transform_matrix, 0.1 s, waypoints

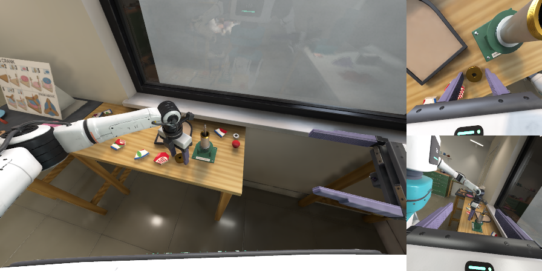R 299 -263 1065, 34 94 -7, 93 -33 19, 128. L 482 96 795, 0 0 -100, -58 -81 0, 66. Base. Camera 148 -2 1327, 66 -2 -75, -2 -100 0
right matrix: -0.154 0.926 0.344 0.299 0.129 -0.327 0.936 -0.263 0.980 0.188 -0.070 1.065; gripper: 0.128
left matrix: 0.811 -0.585 0.002 0.482 -0.585 -0.811 0.000 0.096 0.002 -0.002 -1.000 0.795; gripper: 0.066
base: 0.000 0.000 0.000

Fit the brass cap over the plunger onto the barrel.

left matrix: 0.811 -0.584 0.003 0.482 -0.584 -0.811 0.000 0.096 0.002 -0.002 -1.000 0.795; gripper: 0.026
